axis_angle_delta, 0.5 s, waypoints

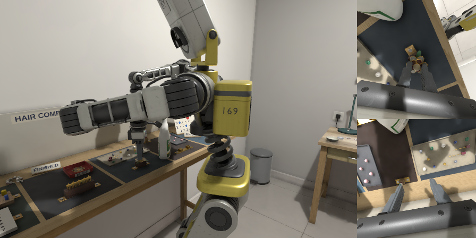R 422 -213 159, 0 0 -100, 39 92 0, 59. L 310 -20 49, 0 -1 -100, -40 92 -1, 21. Base. Camera -125 729 417, 32 -92 -24, -94 -33 0

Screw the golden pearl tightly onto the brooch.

right position: 0.0 0.0 0.0
left position: 0.0 0.0 0.0; rotation: 0.00 0.01 1.00 46.5
base: 0.0 0.0 0.0
